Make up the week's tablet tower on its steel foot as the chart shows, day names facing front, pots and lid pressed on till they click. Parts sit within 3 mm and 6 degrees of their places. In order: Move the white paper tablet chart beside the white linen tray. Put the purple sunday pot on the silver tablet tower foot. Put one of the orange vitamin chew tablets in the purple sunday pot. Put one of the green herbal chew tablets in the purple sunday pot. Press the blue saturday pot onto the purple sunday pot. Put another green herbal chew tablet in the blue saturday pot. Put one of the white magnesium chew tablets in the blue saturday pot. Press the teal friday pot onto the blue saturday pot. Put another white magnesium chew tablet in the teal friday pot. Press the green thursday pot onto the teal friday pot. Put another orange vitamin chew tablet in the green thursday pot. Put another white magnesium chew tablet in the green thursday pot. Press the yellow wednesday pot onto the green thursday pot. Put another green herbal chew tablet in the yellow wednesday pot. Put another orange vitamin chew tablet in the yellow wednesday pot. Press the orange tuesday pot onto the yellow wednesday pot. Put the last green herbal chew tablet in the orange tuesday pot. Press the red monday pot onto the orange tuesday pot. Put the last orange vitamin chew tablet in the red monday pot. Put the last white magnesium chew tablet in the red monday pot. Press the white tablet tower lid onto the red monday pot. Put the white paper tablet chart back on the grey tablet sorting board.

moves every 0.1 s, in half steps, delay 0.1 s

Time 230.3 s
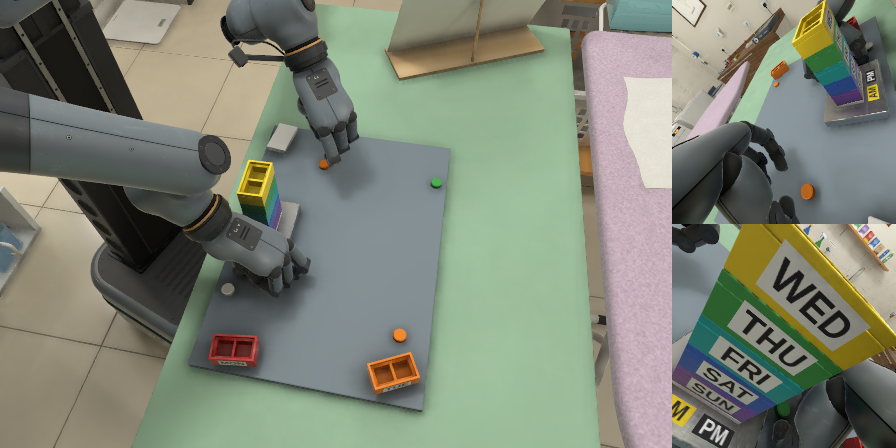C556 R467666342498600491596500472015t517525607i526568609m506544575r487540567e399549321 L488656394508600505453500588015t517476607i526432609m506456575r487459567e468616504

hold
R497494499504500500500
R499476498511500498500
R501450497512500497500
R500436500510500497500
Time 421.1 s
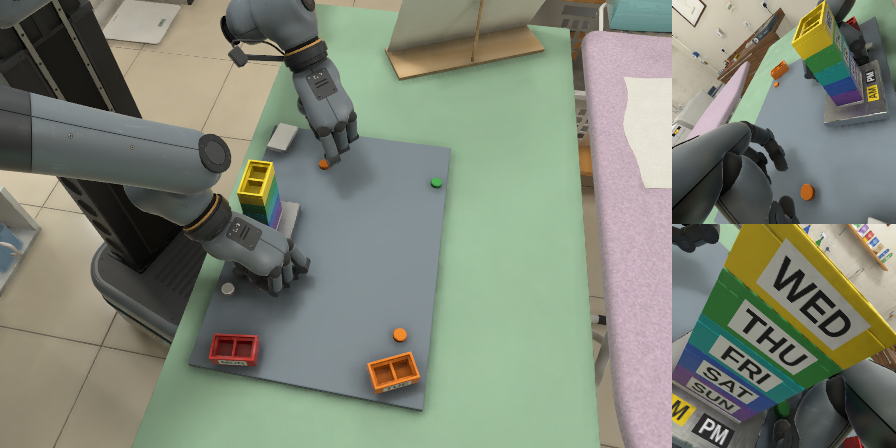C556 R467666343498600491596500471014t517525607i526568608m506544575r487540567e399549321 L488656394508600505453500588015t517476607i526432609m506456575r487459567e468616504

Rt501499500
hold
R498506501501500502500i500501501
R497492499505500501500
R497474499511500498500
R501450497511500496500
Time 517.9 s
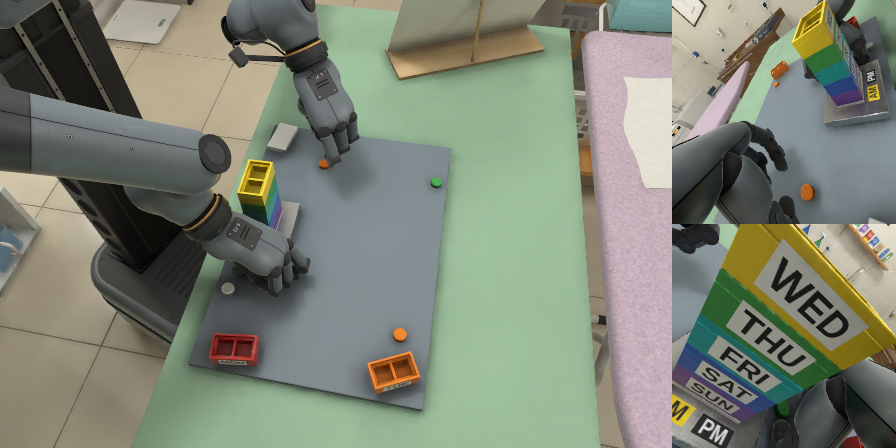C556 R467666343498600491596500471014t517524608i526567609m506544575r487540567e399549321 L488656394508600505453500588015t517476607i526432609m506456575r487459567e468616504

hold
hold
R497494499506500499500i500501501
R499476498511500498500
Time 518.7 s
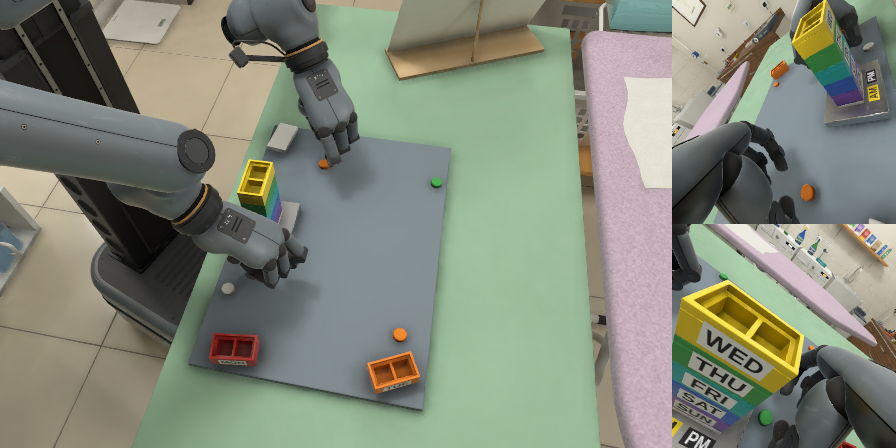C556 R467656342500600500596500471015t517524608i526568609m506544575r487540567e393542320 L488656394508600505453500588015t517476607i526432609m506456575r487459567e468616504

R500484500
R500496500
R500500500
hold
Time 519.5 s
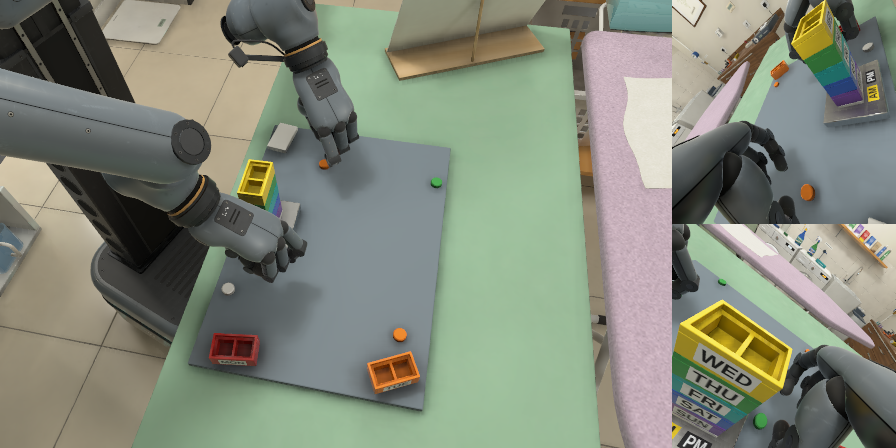C556 R467655343499600498596500471015t517524608i526568609m506544575r487540567e392540321 L488656394508600505453500588015t517476607i526432609m506456575r487459567e468616504

R501554502489500502500
R501544502491500501500
R498528501494500501500
R500518500
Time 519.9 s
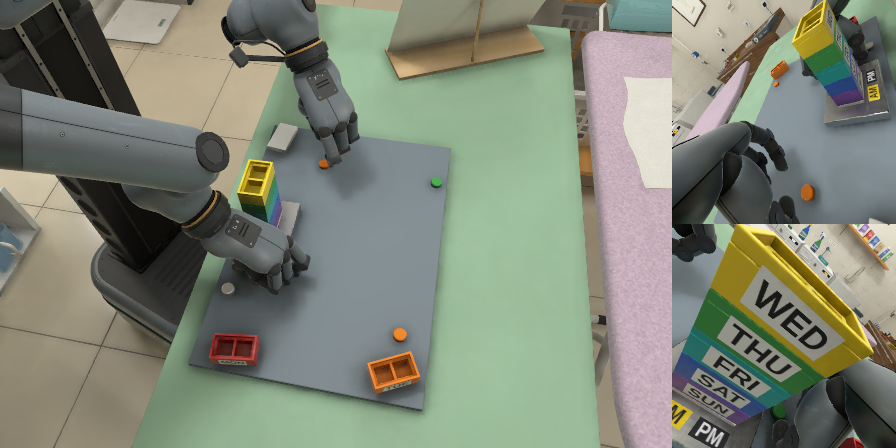C556 R467665342497600492596500471015t517524608i526568609m506544575r487540567e397548321 L488656394508600505453500588015t517476607i526432609m506456575r487459567e468616504

R500514500
hold
R497508499
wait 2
R497492499504500500500
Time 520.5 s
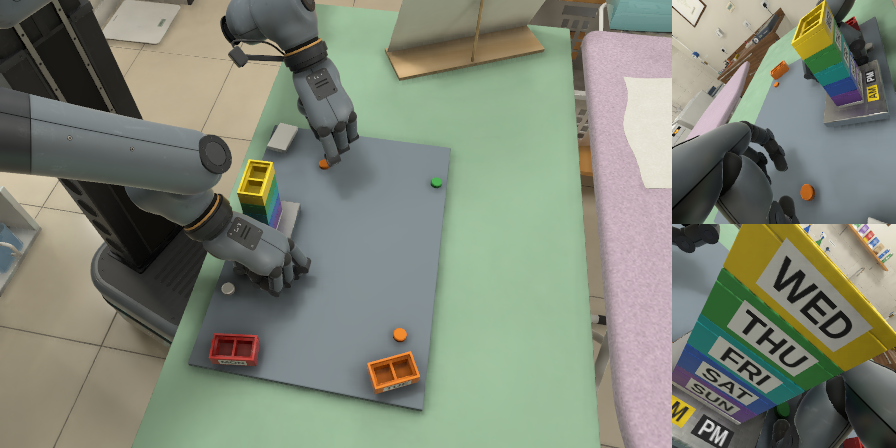C556 R467666343498600491596500471014t517525607i526568608m506544575r487540567e398549321 L488656394508600505453500588015t517476607i526432609m506456575r487459567e468616504

R497476499511500498500e481476495
R501452497512500497500e475460496
R499438498511500496500e472450500
R498446501e478456502
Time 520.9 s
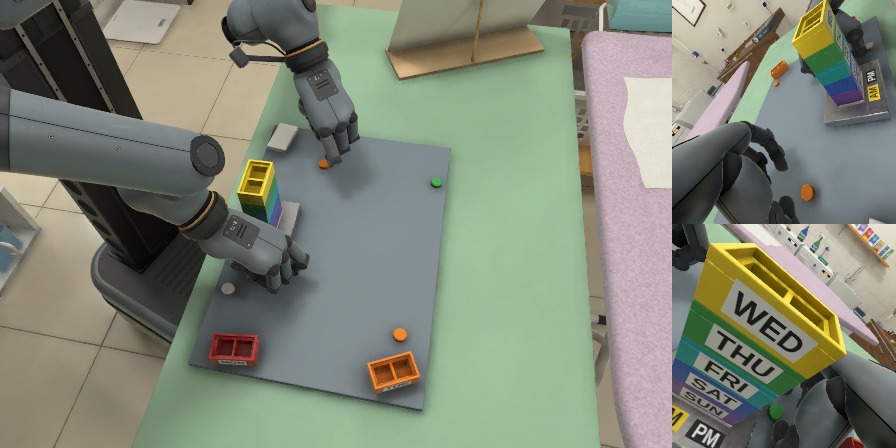C556 R467661342499600497596500471015t517524608i526568609m506544575r487540567e395545320 L489656394508600505453500588015t517476607i526432609m506456575r487459567e468616504

R499462503
R500482500
R502496499
hold
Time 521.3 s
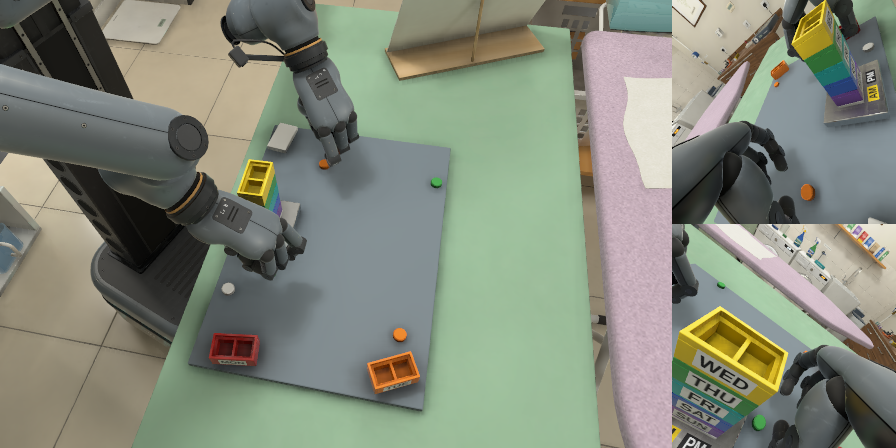C556 R467653343500600500596500471015t517524608i526568609m506544575r487540567e392538321 L488656394508600505453500588015t517476607i526432609m506456575r487459567e468616504

hold
R498516501497500502500
R500534500492500502500
R501550502490500503500
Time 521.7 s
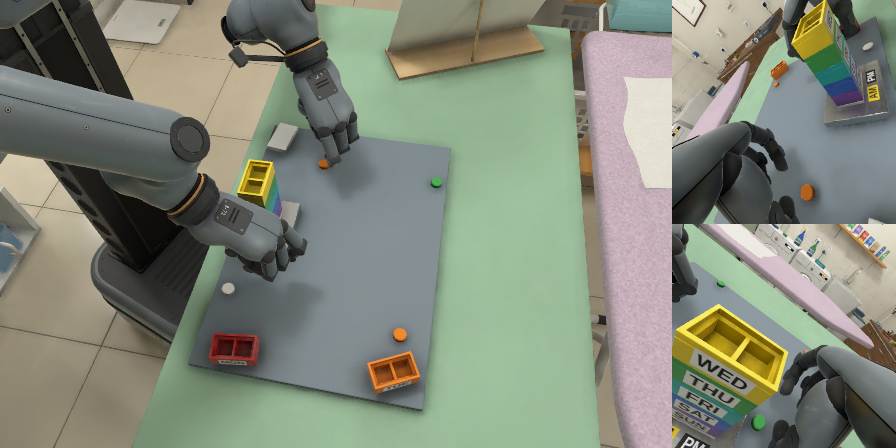C556 R467654342499600499596500471015t517524608i526568609m506544575r487540567e393539321 L488656394508600505453500588015t517476607i526432609m506456575r487459567e468616504

R501554502490500503500
R501544502492500502500
R500528500496500500500
R498518501497500499500
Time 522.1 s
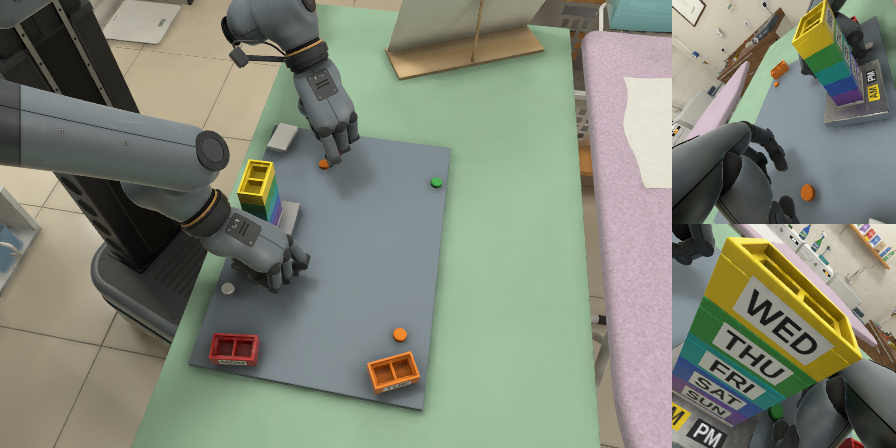C556 R467664342497600492596501471015t517524608i526568609m506544575r487540567e398547321 L489656394508600505453500588015t517476607i526432609m506456575r487459567e468616504

R498514501
hold
hold
hold
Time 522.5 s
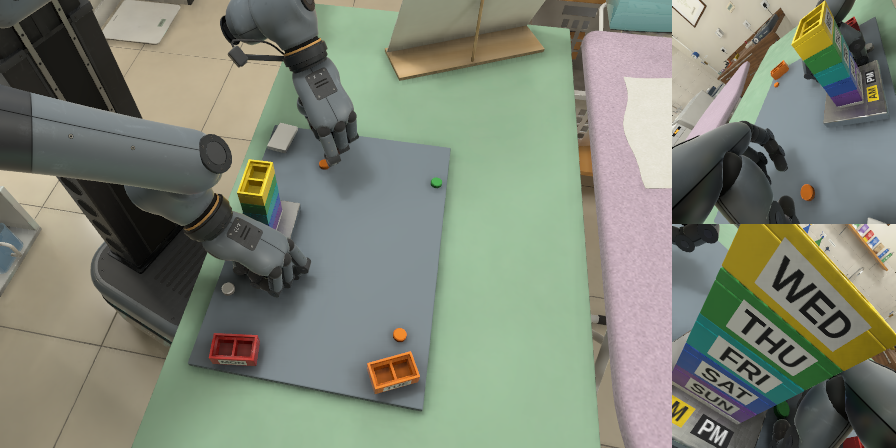C556 R467666342498600491596500471014t517525607i526568608m506544575r487540567e399549321 L488656394508600505453500588015t517476607i526432609m506456575r487459567e468616504

R499492498504500500500
R499476498511500498500
R499452498512500497500
R497438499511500496500
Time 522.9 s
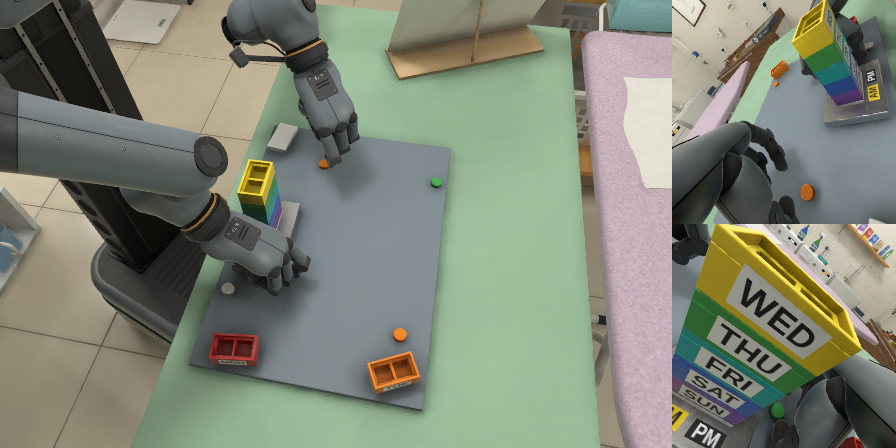C556 R467663342498600496596500471015t517524608i526568609m506544575r487540567e397547321 L489656394508600505453500588015t517476607i526432609m506456575r487459567e468616504

R500444500
R501462502
R501482502e501478506
Re506488506
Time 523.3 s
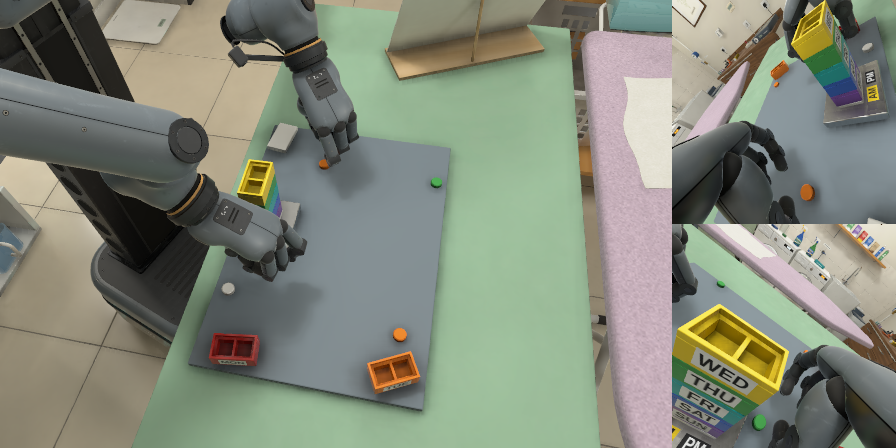C556 R467653343500600500596500471015t517524608i526568609m506544575r487540567e391539320 L488656394508600505453500588015t517476607i526432609m506456575r487459567e468616504

hold
hold
R500516500497500502500
R500534500493500504500
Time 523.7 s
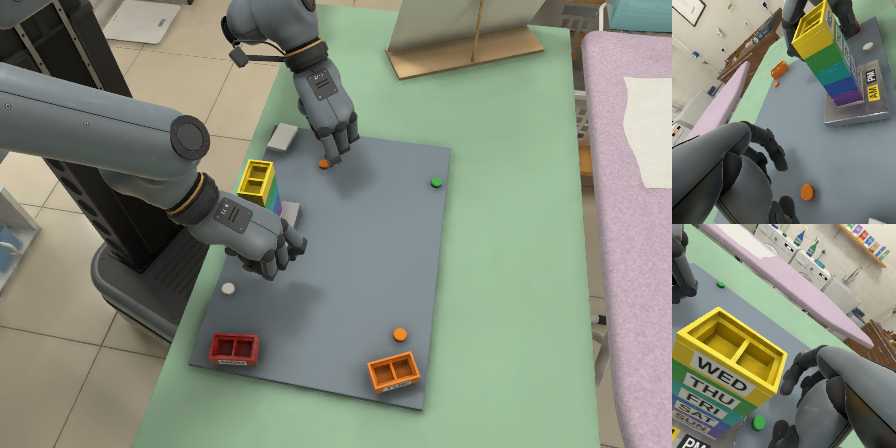C556 R467653342500600499596500471015t517524608i526568609m506544575r487540567e392538321 L488656394508600505453500588015t517476607i526432609m506456575r487459567e468616504

R501548502490500503500
R501554502490500503500
R498544501492500502500
R498528501
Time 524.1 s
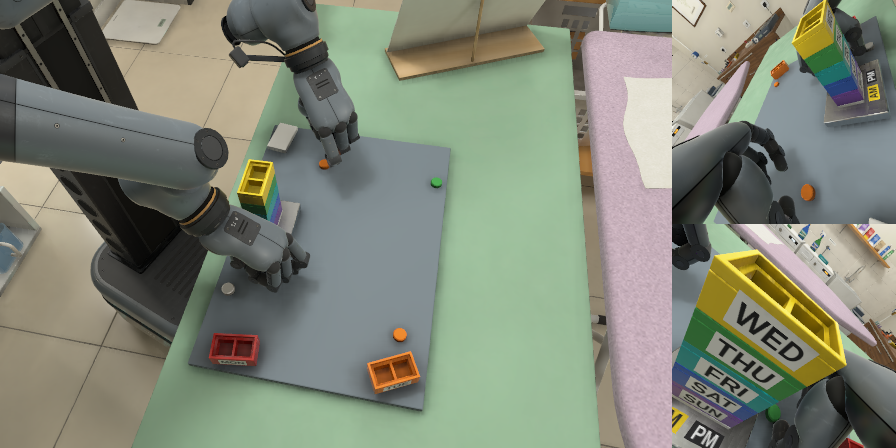C556 R467664343496600493596501471015t517524608i526568609m506544575r487540567e398545322 L489656394508600505453500588015t517476607i526432609m506456575r487459567e468616504

R498518501497500499500
R500514500
R498510501
hold
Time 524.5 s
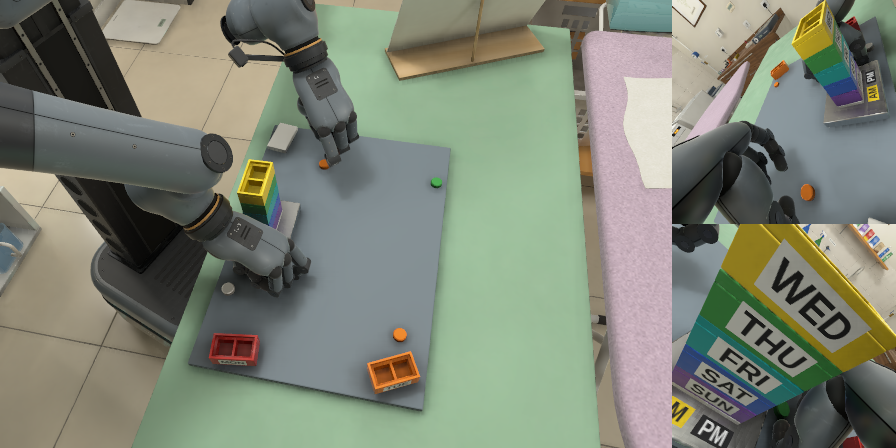C556 R467666343497600491596500471014t517525607i526568608m506544575r487540567e399548322 L488656394508600505453500588015t517476607i526432609m506456575r487459567e468616504

hold
R497492499506500499500
R496474498511498498500
R500452496512498497500
R500438500511500498500
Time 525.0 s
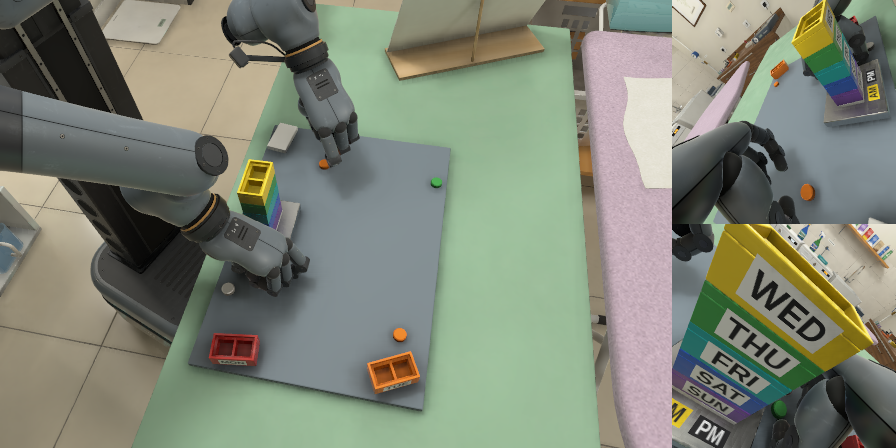C556 R467664342498600495596500471015t517524608i526568609m506544575r487540567e397547321 L489656394508600505453500588015t517476607i526432609m506456575r487459567e468616504

R501446502506500499500
R500464500
R502482499
R500494500
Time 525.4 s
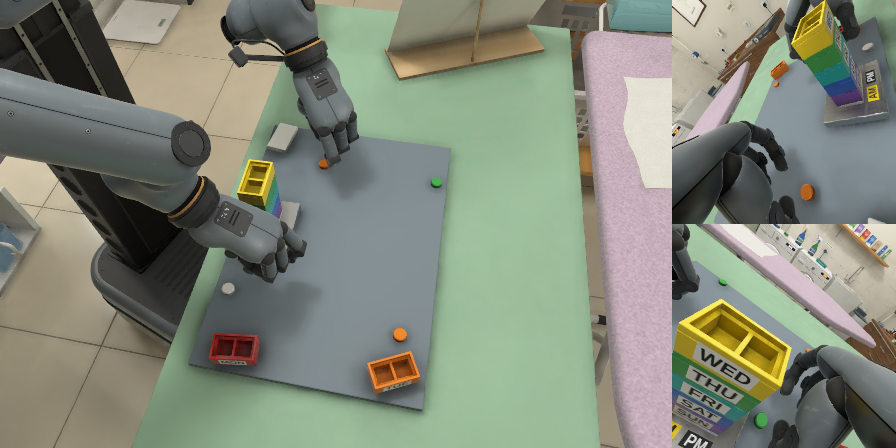C556 R467653342499600500596501472015t517524608i526568609m506544575r487540567e392538321 L488656394508600505453500588015t517476607i526432609m506456575r487459567e468616504

hold
hold
R498518501496500500500
R499536503491500501500
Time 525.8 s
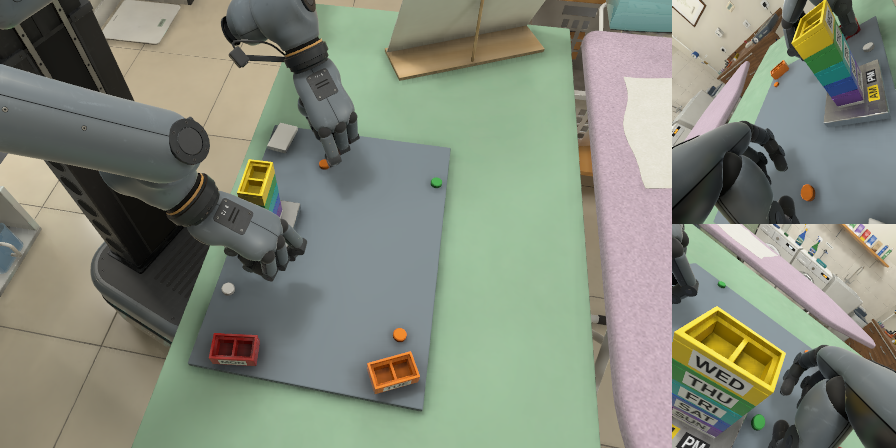C556 R467653342499600500596501472015t517524608i526568609m506544575r487540567e392538321 L488656394508600505453500588015t517476607i526432609m506456575r487459567e468616504

R501550502489500502500
R501554502490502503500
R499544503492500502500
R499528503
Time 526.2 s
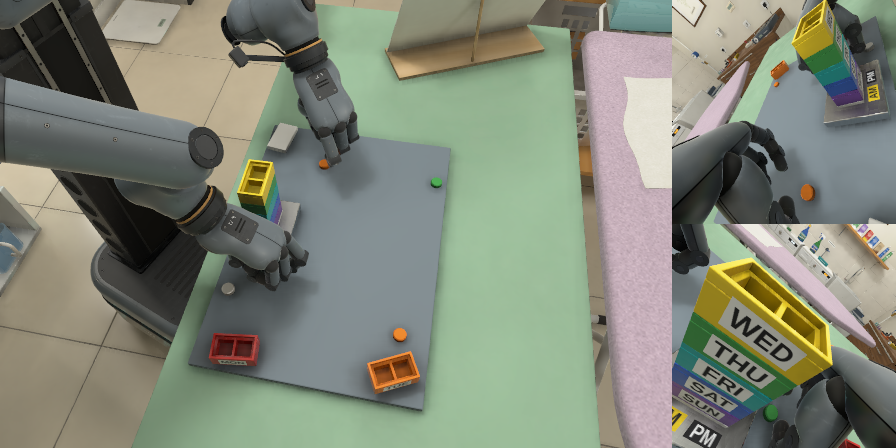C556 R467662342497600493596501471015t517524608i526568609m506544575r487540567e397545321 L488656394508600505453500588015t517476607i526432609m506456575r487459567e468616504

R500518500497500499500
R500514500
R497510499
hold
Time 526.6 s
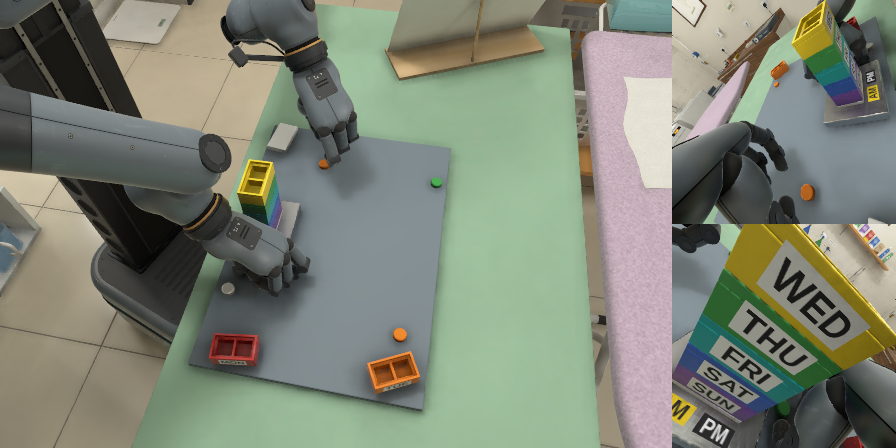C556 R467666343498600491596500471014t517525607i526568608m506544575r487540567e399549321 L488656394508600505453500588015t517476607i526432609m506456575r487459567e468616504

hold
R497494499504500500500
R499476498511500498500e485476497
R501452497512500497500e478456499
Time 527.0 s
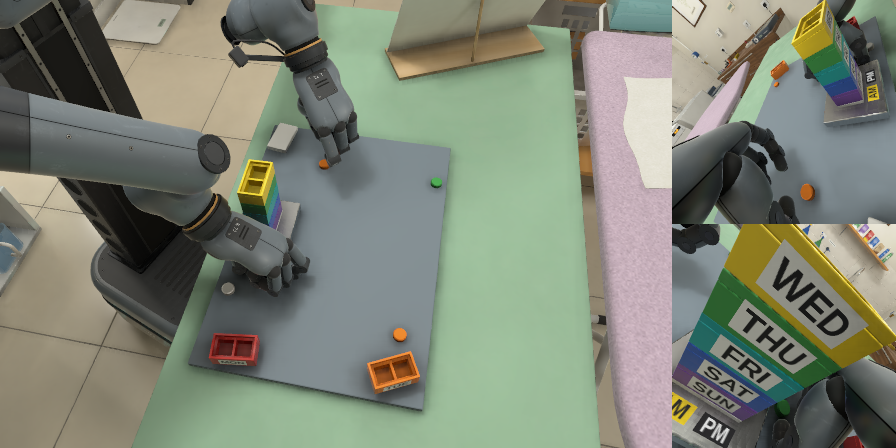C556 R467666343498600492596500471015t517525608i526568609m506544575r487540567e398549321 L488656394508600505453500588015t517476607i526432609m506456575r487459567e468616504

R499436498511500498500
R498444501506500499500
R499464503
R502482499
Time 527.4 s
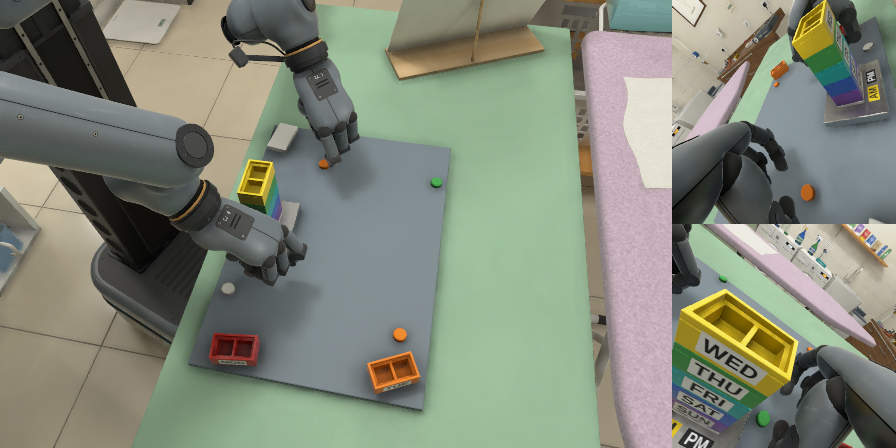C556 R467655343499600499596500471015t517524608i526568609m506544575r487540567e393539321 L488656394508600505453500588015t517476607i526432609m506456575r487459567e468616504

hold
R500500500
hold
hold
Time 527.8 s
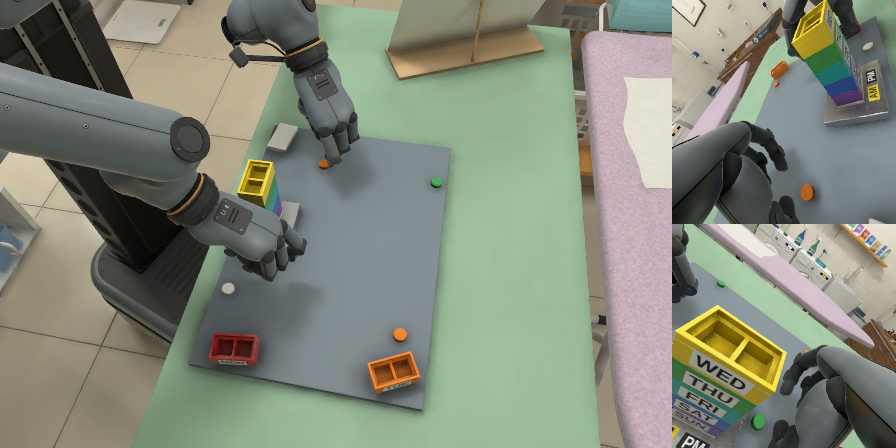C556 R467653342499600500596501471015t517524608i526568609m506544575r487540567e392538321 L489656394508600505453500588015t517476607i526432609m506456575r487459567e468616504

hold
R500518500496500500500
R501536502492500502500
R501548502490500503500
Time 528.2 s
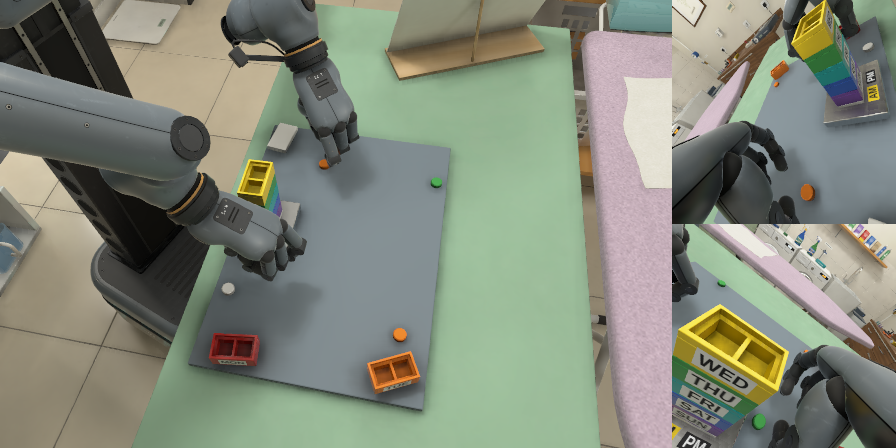C556 R467654343499600498596500471015t517524608i526568609m506544575r487540567e393539321 L488656394508600505453500588015t517476607i526432609m506456575r487459567e468616504

R501552502489500502500
R500544500493500500500
R501528502496500500500
R500518500
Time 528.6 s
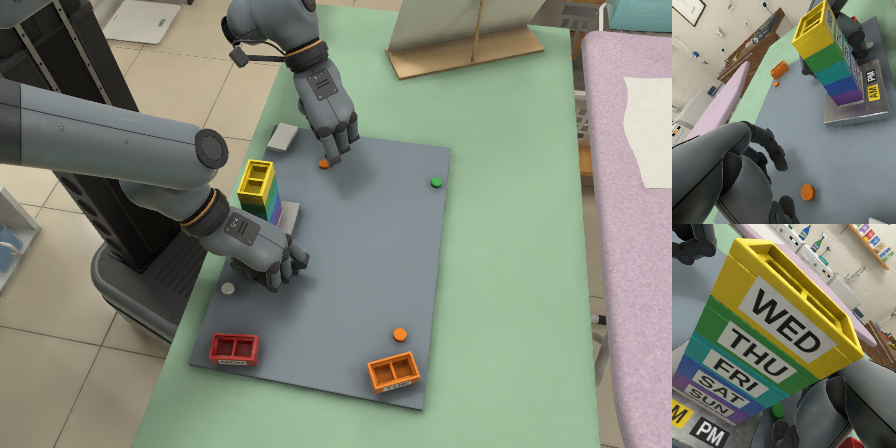C556 R467664343497600492596500471015t517524608i526568609m506544575r487540567e398547321 L489656394508600505453500588015t517476607i526432609m506456575r487459567e468616504

R498514501
R497510499
hold
hold
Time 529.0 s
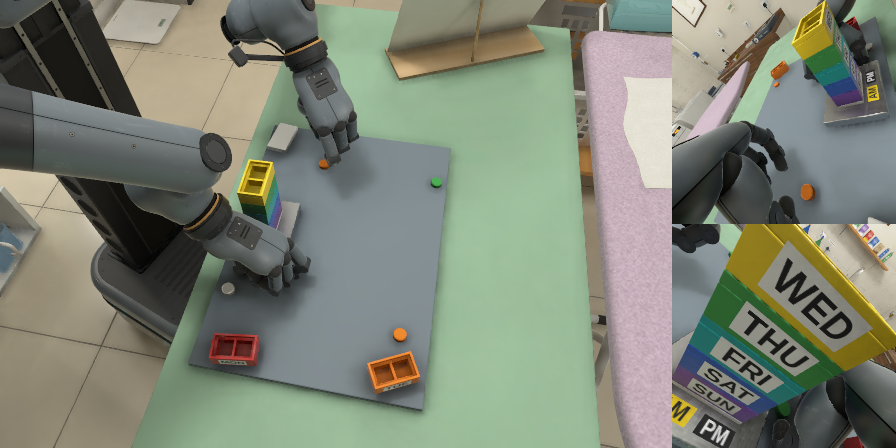C556 R467666343498600491596500471014t517525607i526568608m506544575r487540567e399549322 L488656395508600505453500588015t517476607i526432609m506456575r487459567e468616504

R497494499504500500500
R497476499511500498500
R501450497511500496500
R499436498510500497500e472448500
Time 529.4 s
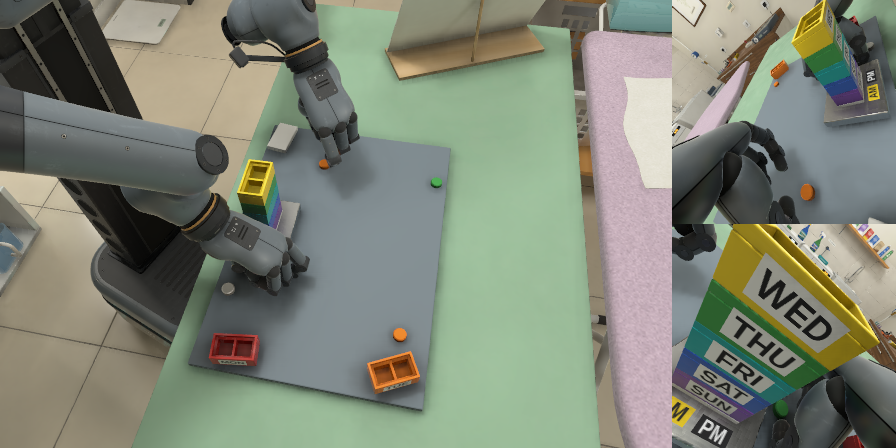C556 R467664343498600495596500471015t517524608i526568609m506544575r487540567e397547321 L489656394508600505453500588015t517476607i526432609m506456575r487459567e468616504

R498446501506500499500e481454504
R499464503e489468504
R500482500
hold
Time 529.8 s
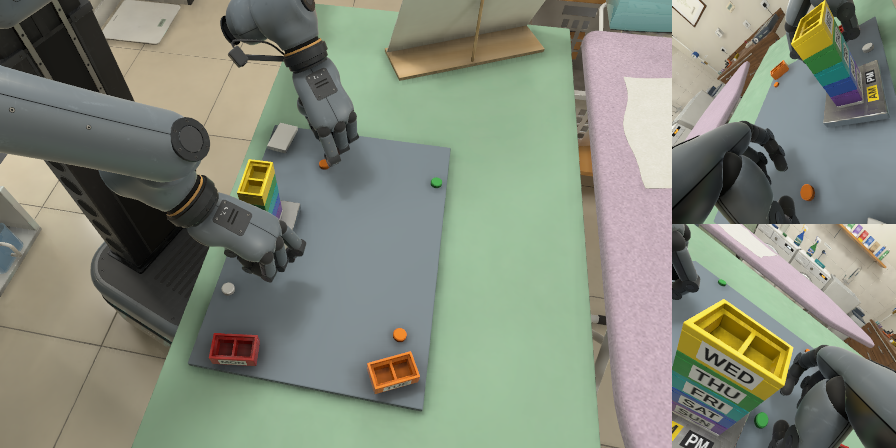C556 R467653343500600499596500471015t517524608i526568609m506544575r487540567e392538321 L488656394508600505453500588015t517476607i526432609m506456575r487459567e468616504

hold
R500500500
R500502500
R501516502496500500500
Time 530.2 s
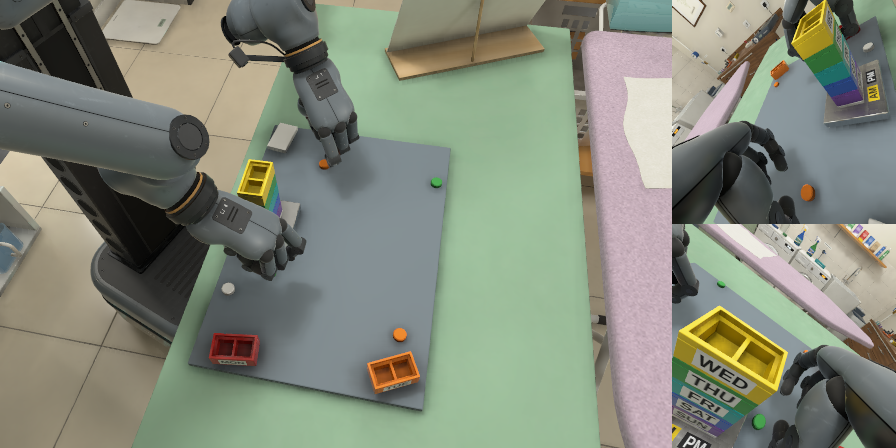C556 R467653343500600500596500471015t517524608i526568609m506544575r487540567e392537321 L488656394508600505453500588015t517476607i526432609m506456575r487459567e468616504

R501534502492500502500
R500548500490500503500
R500554500492500502500
R500544500494500501500
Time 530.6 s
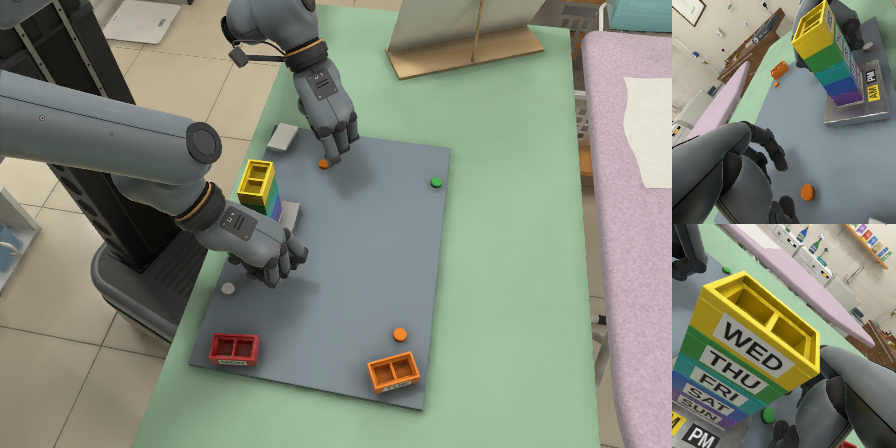C556 R467661343498600494596500471015t517524608i526568609m506544575r487540567e396542321 L488656394508600505453500588015t517476607i526432609m506456575r487459567e468616504

R501528502496500500500
R500518500
R498514501498500501500
R498510501
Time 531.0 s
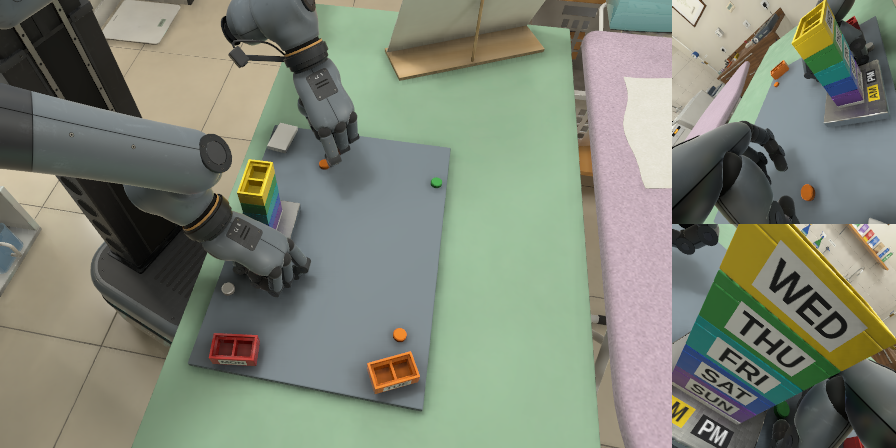C556 R467666343498600492596500471015t517525608i526568609m506544575r487540567e399548322 L488656394508600505453500588015t517476607i526432609m506456575r487459567e468616504

hold
hold
R497494499506500499500
R496476498510500497500
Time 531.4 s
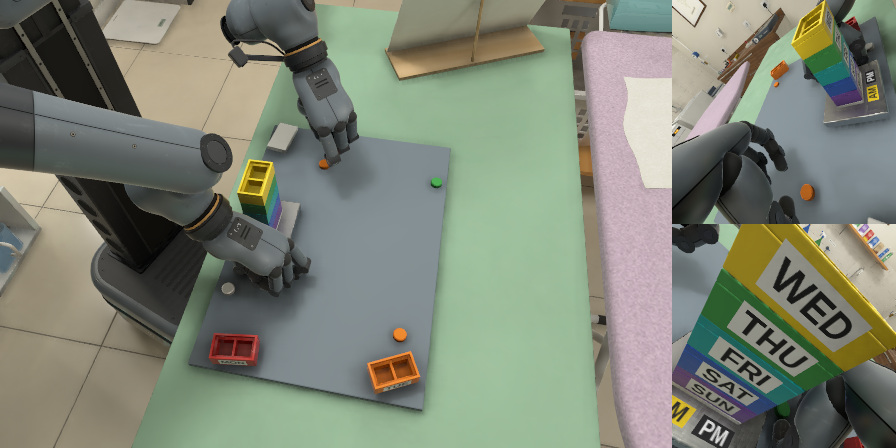C556 R467666343498600492596500471014t517525607i526568608m506544575r487540567e399549322 L488656394508600505453500588015t517476607i526432609m506456575r487459567e468616504

R498450497511500496500
R497438499511498498500
R500444500506498499500
R501462502e492464507
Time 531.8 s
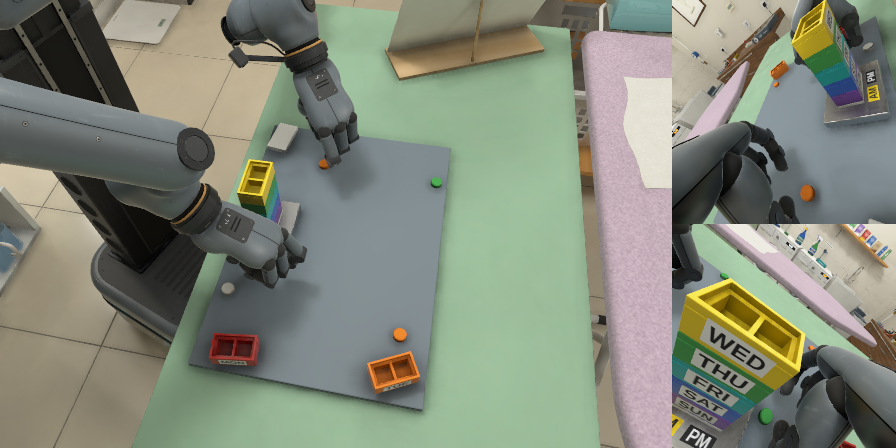C556 R467656342500600499596500472015t517524608i526568609m506544575r487540567e393542321 L488656394508600505453500588015t517476607i526432609m506456575r487459567e468616504

R501482502e501482506
hold
hold
hold
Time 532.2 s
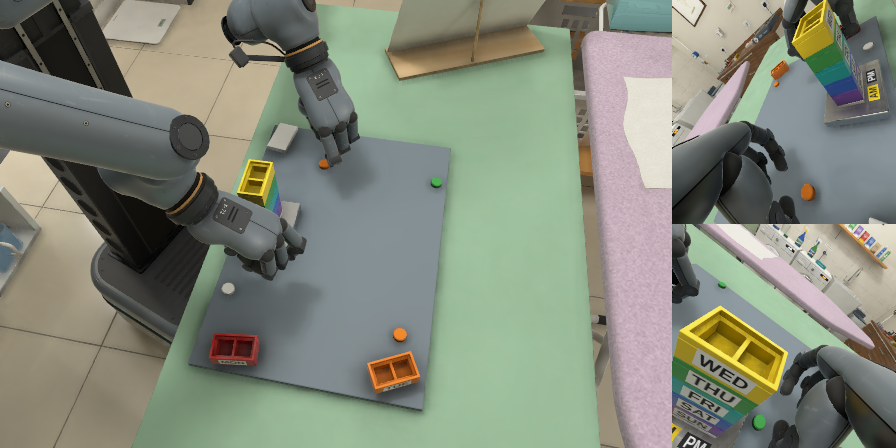C556 R467653343500600500596500472015t517524608i526568609m506544575r487540567e392537321 L489656394508600505453500588015t517476607i526432609m506456575r487459567e468616504

R500516500497500502500
R501534502492502502500
R501550502490502503500
R502554499490500503500
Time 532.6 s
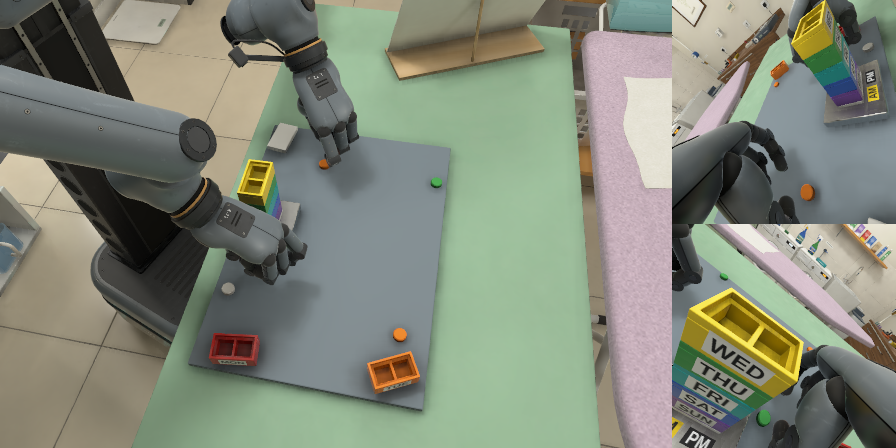C556 R467658343498600496596500471015t517524608i526568609m506544575r487540567e395540321 L488656394508600505453500588015t517476607i526432609m506456575r487459567e468616504

R500544500
R498530501496500500500
R498518501
R500512500
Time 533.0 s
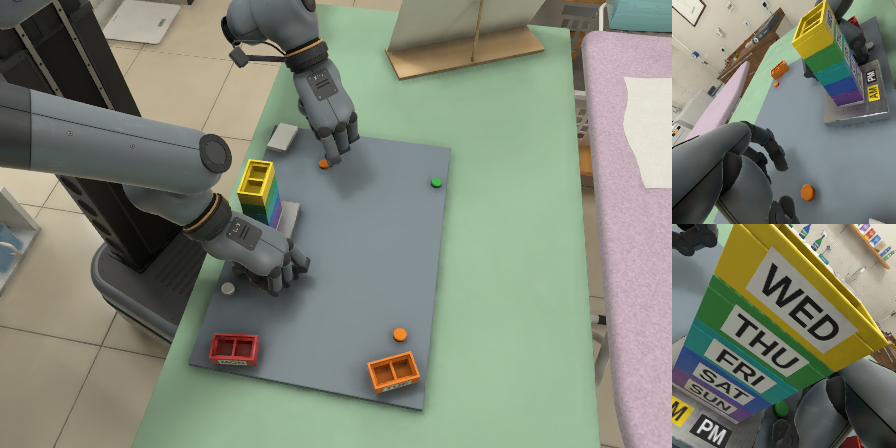C556 R467666343497600492596500471015t517524608i526568609m506544575r487540567e399547322 L488656394508600505453500588015t517476607i526432609m506456575r487459567e468616504

R500510500
hold
hold
R497494499504500500500
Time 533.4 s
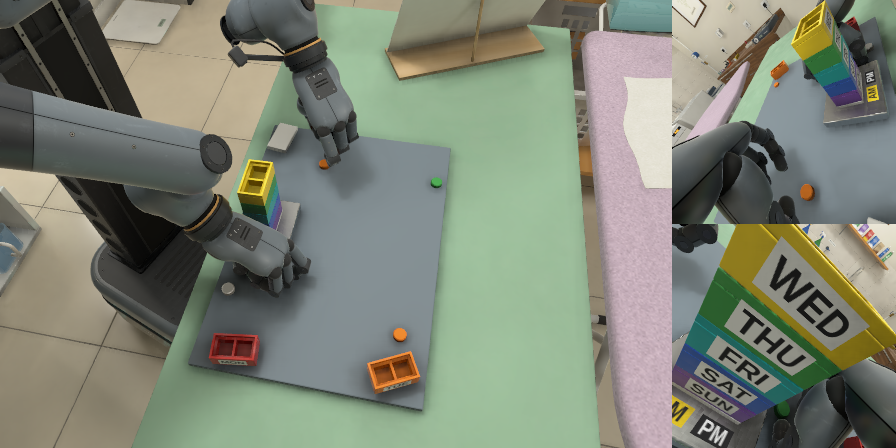C556 R467667342498600492596500471014t517525607i526568608m506544575r487540567e400548322 L488656394508600505453500588015t517476607i526432609m506456575r487459567e468616504

R497476499510500497500
R499450498510500497500
R497436499511500498500
R500444500
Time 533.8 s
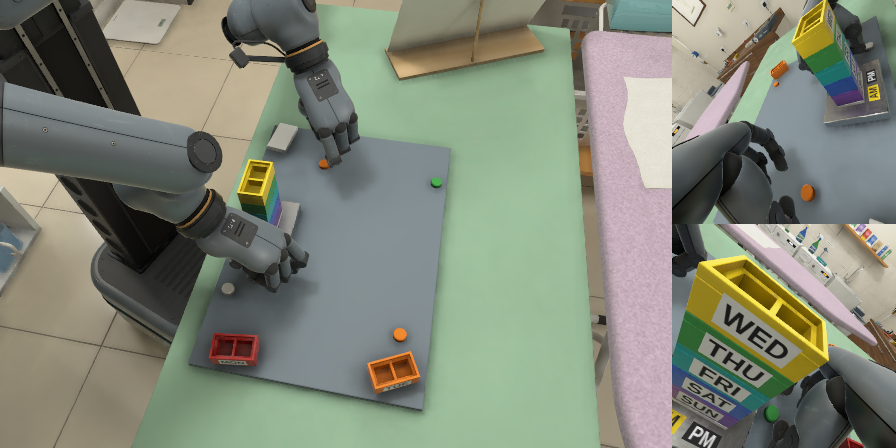C556 R467659342499600498596500471015t517524608i526568609m506544575r487540567e396544321 L488656394508600505453500588015t517476607i526432609m506456575r487459567e468616504

R501464502
R503482501e501482506
Re502490503
hold
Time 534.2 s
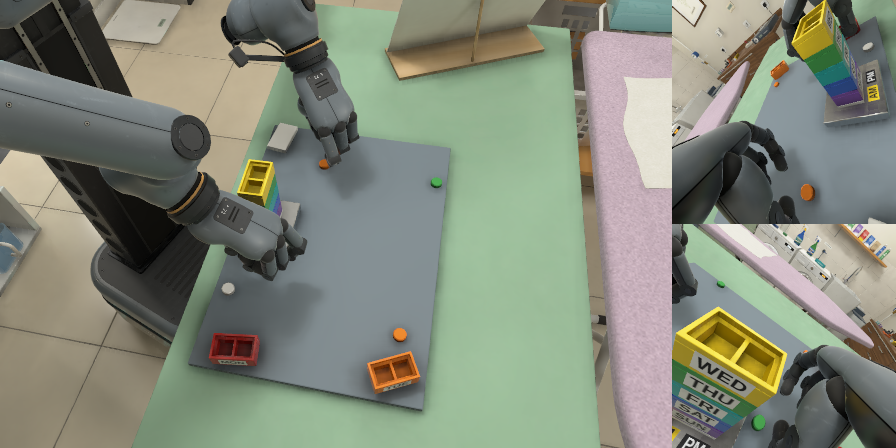C556 R467653342499600500596500471015t517524608i526568609m506544575r487540567e393537321 L488656394508600505453500588015t517476607i526432609m506456575r487459567e468616504

hold
R498516501496500500500
R498536501491500501500
R498550501489500502500
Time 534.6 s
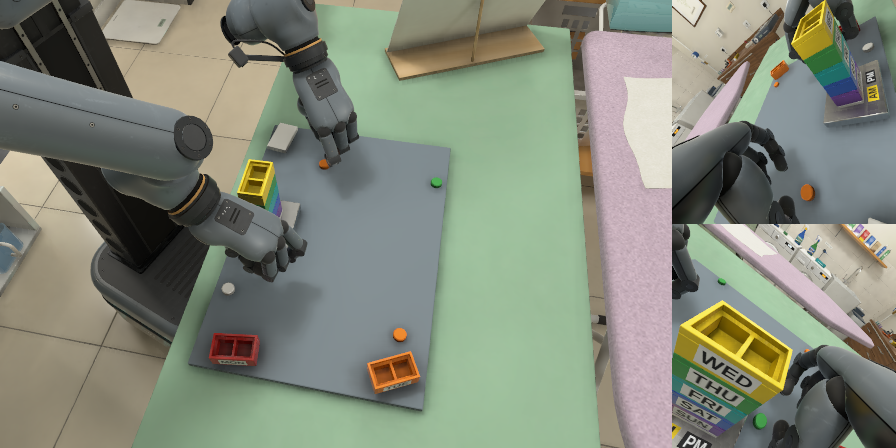C556 R467655343499600498596500471015t517524608i526568609m506544575r487540567e393538322 L488656394508600505453500588015t517476607i526432609m506456575r487459567e468616504

R501554502490500503500
R498544501492500502500
R499528503
R500518500497500499500
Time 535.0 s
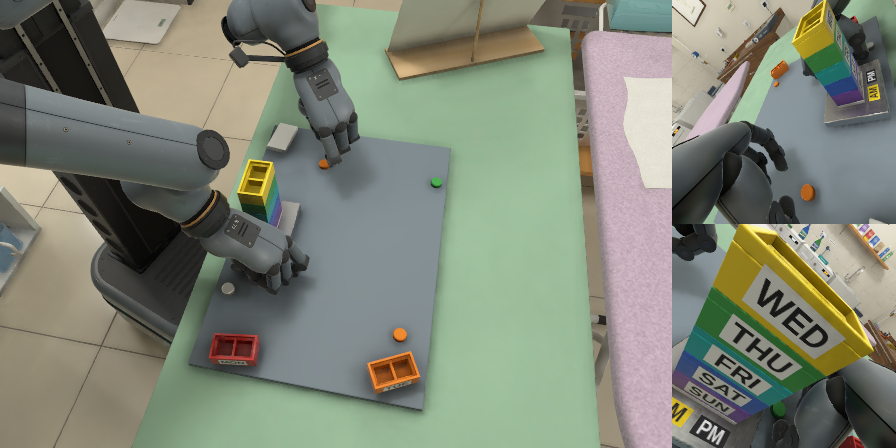C556 R467665343497600491596500471015t517524608i526568609m506544575r487540567e398547322 L489656394508600505453500588015t517476607i526432609m506456575r487459567e468616504

R499514498
R497510499
hold
hold
R497494499506500499500
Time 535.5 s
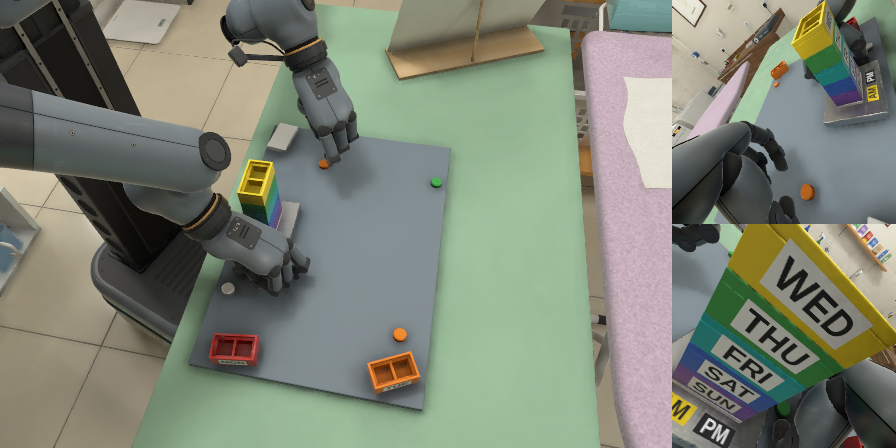C556 R467666343498600491596499471014t517525607i526568608m506544575r487540567e399549322 L488656395508600505453500588015t517476607i526432609m506456575r487459567e468616504

R497476499511500498500
R499450498512500497500e476456498
R499438498512500497500
R500446500
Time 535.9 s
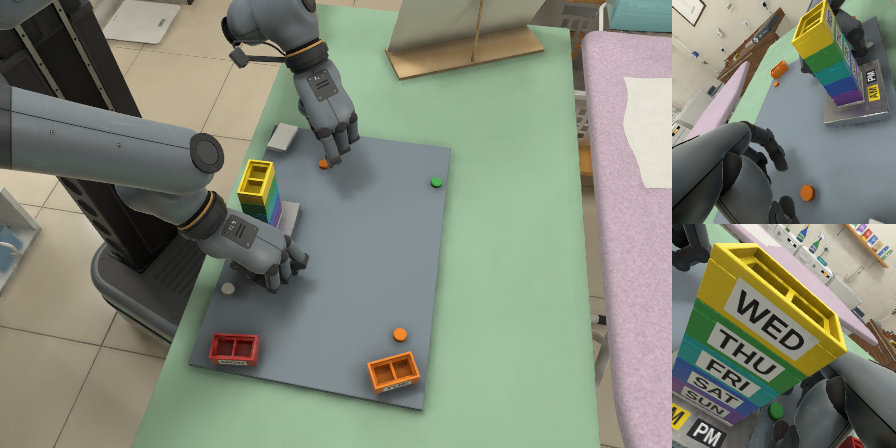C556 R467661342499600497596500471015t517524608i526568609m506544575r487540567e396544321 L489656394508600505453500588015t517476607i526432609m506456575r487459567e468616504

R500462500
R500482500
hold
R500500500
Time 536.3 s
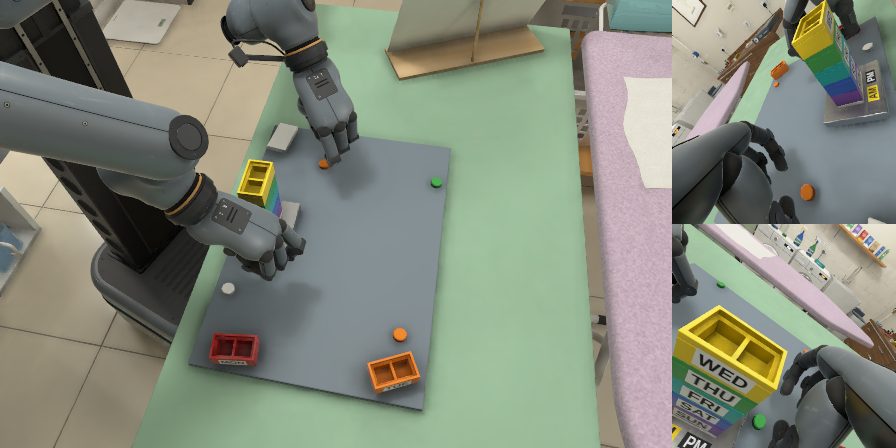C556 R467653343500600500596500471015t517524608i526568609m506544575r487540567e392537321 L488656394508600505453500588015t517476607i526432609m506456575r487459567e468616504

hold
R501502502
R501516502497500502500
R501534502492500502500
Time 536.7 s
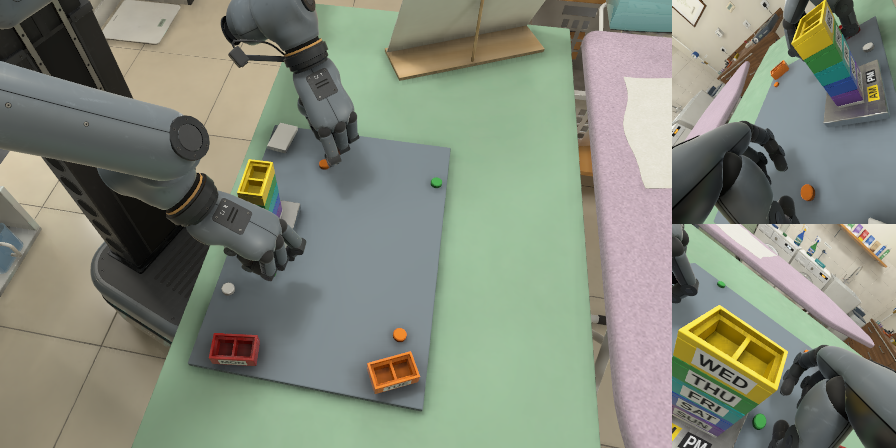C556 R467653343500600500596500471015t517524608i526568609m506544575r487540567e392537321 L488656394508600505453500588015t517476607i526432609m506456575r487459567e468616504

R503548501489500502500
R503554501489500502500
R500542500492500502500
R498528501494500501500
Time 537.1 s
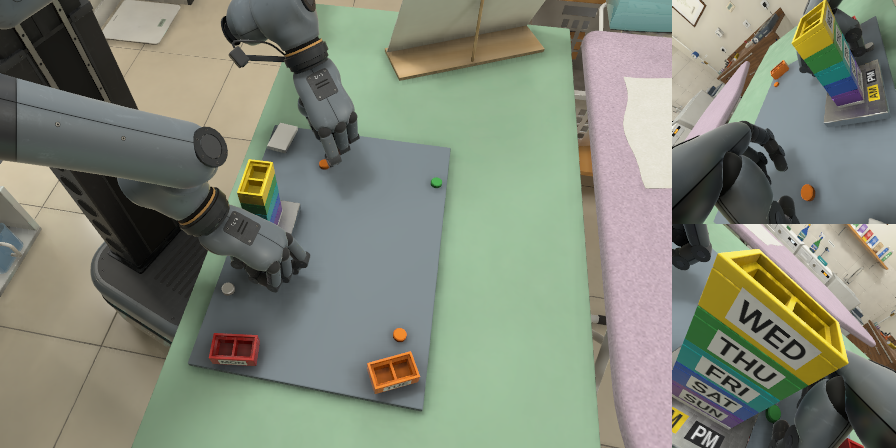C556 R467664343497600493596500471015t517524608i526568609m506544575r487540567e398545322 L488656394508600505453500588015t517476607i526432609m506456575r487459567e468616504

R500518500
R498514501
R498510501
hold
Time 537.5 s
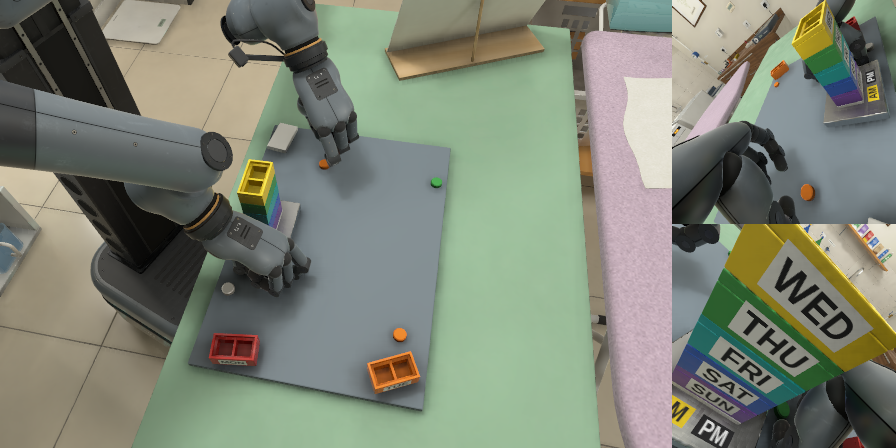C556 R467666343498600491596499471014t517525607i526568608m506544575r487540567e400548322 L488656394508600505453500588015t517476607i526432609m506456575r487459567e468616504

hold
R497492499507500500500
R497474499513500499500
R501452497512500497500
